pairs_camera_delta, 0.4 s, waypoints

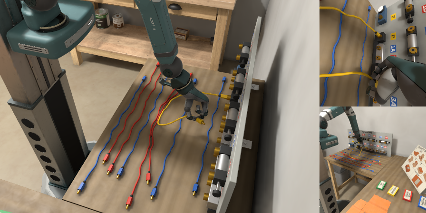R 138 54 1032, 2 97 23, 91 -11 41, 0, tips 16 35 107, 19 52 108, 7 46 62. Base. Camera 874, 0 -71 -71

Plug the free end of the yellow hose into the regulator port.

position x=+35 y=-66 z=+67 rotation rx=-1.2 ry=-13.8 rz=-6.5 thumb thumb_x=+3 thumb_y=+14 thumb_z=-7 index index_x=+3 index_y=-14 index_z=-9 middle middle_x=+0 middle_y=+0 middle_z=+0 | base forward=+0 left=+0 turn_left=+0.0
